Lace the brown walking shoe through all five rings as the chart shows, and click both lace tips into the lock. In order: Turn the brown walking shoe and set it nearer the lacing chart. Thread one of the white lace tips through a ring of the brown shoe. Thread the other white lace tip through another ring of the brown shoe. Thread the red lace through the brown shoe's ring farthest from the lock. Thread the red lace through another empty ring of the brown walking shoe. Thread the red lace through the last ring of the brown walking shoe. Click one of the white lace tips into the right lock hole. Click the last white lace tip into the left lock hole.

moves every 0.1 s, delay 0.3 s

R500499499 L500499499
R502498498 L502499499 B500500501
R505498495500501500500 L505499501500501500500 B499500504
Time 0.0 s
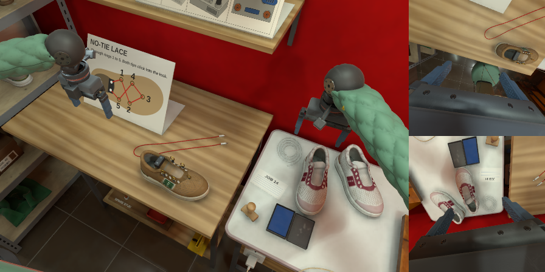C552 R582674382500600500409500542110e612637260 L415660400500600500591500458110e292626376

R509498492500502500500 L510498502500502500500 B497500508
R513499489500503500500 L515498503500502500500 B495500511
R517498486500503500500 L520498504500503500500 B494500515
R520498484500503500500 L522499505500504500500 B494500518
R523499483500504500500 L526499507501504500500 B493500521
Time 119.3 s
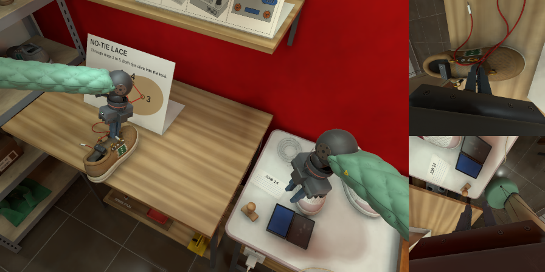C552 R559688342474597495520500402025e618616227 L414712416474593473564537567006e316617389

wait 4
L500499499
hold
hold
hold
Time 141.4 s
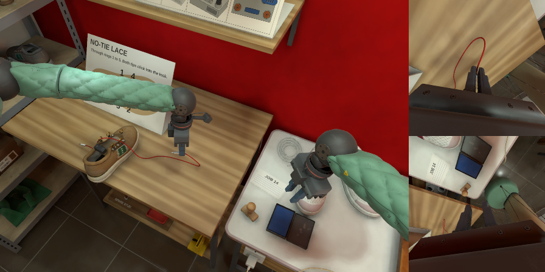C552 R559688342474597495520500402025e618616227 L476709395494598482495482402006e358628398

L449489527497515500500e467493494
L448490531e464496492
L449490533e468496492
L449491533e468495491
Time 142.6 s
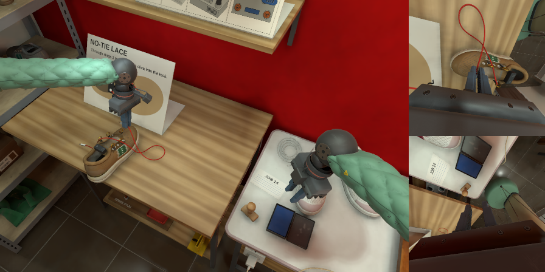C552 R559688342474597495520500402025e618616227 L427705421487597478452475416006e317624390

hold
hold
L499505497500501500500
L498512495
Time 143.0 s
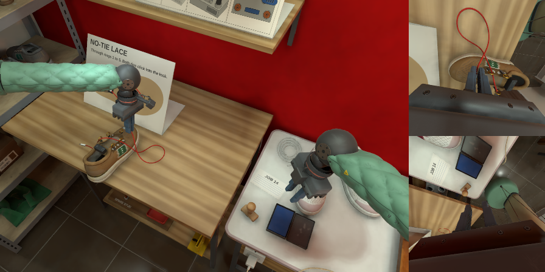C552 R559688342474597495520500402025e618616227 L429708419487597478452475416006e319626390

L497514495499501500500
L495510497
L494505500
L493501502
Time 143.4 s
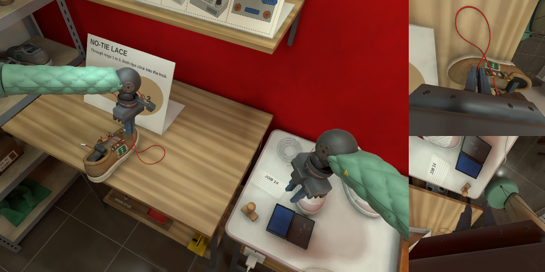C552 R559688342474597495520500402025e618616227 L429712418487597478451474417006e319628390

L495499502
hold
hold
hold
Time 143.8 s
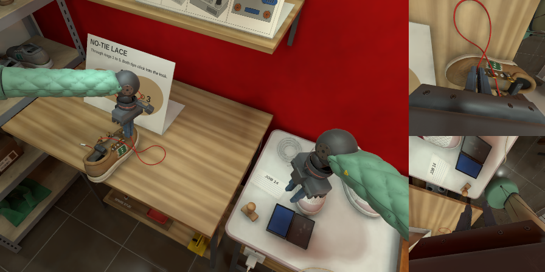C552 R559688342474597495520500402025e618616227 L427714418487596477451474417006e318629390

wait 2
L498498500
L497498501e505498502
L496498501
L496499501
L494500501
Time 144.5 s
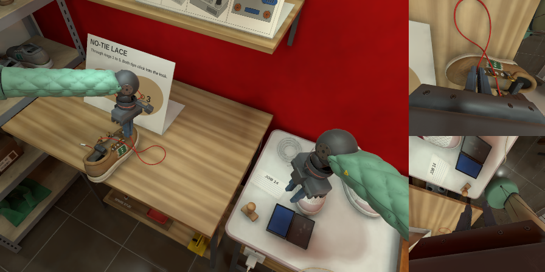C552 R559688342474597495520500402025e618616227 L426714418487596477451474417006e318629390

L493499503
L491499504
L490499505
L492499503
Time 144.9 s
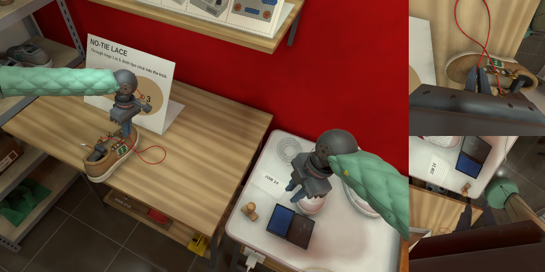C552 R559688342474597495520500402025e618616227 L425714419487596477451474417006e317628389

hold
hold
hold
hold
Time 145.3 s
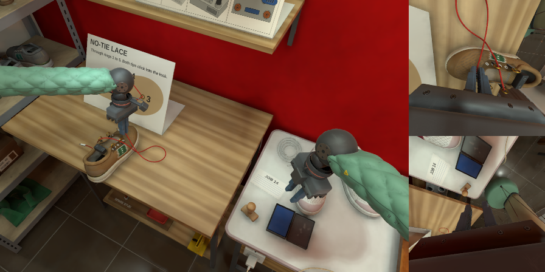C552 R559688342474597495520500402025e618616227 L422714421487596477451474417006e315628389

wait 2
L499500500
hold
L499499499
hold
R498499500
R492499503499501501500
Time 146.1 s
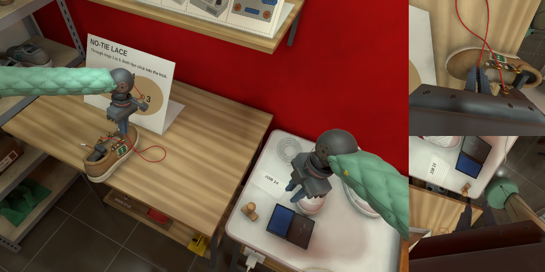C552 R559688342474597495520500402025e618616227 L422714421487596477451474417006e315628389

R483500508498503502500
R472501515498506503500
R464502521497507503500
R455503526496509505500e497491552
R450504529496510506500e494492558
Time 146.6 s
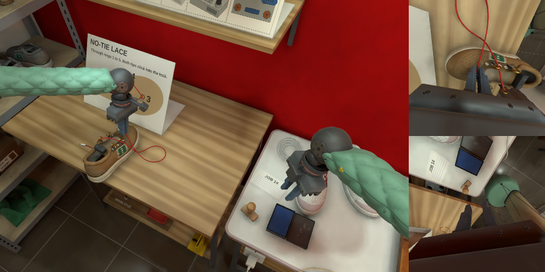C552 R554688344472596494518499402025e618615231 L422714421487597477451474417006e315628389

R448504530496510506500e492493559
R448504529496510507500e490496557
R447504530496511507500e487499558
R447503531497511507500e486502555
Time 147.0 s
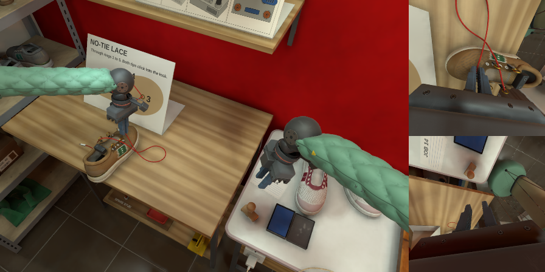C552 R536690355465593493505494400025e617612249 L422714421487596477451474417006e315629389

R447503531497511507500e484503554
R447503531497511508500e482505553
R448504531498511508500e480507551
R447503531498511508500
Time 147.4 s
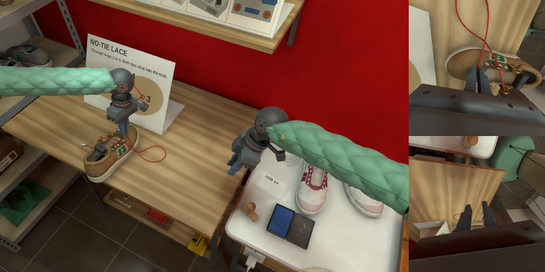C552 R515693368455589493491488401025e612611270 L422714421487596477451474417006e315628389

R447504532498511507500
R447503533499511507500
R447504532499511508500
R448503532499511508500
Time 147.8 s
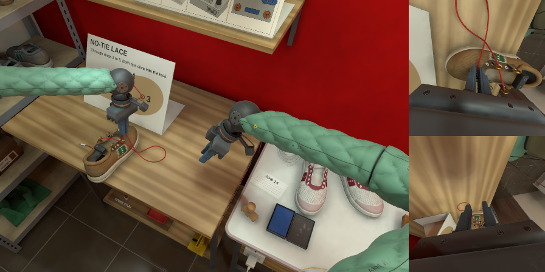C552 R494695381445584497477482404025e605612289 L422714421487596477451474417006e315628389

R448503532499511508500e471514544
R448502532500511508500e470514541
R448503532500511508500e468514541
R450506531500510508500e467516539
